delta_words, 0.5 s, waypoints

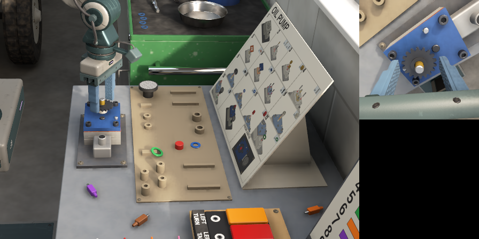R -145 686 1155, 0 100 0, -41 0 -91, 58. Base. Camera 766, 3 53 85, 100 -5 0

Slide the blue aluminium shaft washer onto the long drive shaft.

R right 37 up 16 near 9 ccw 5 close 11 B500500500
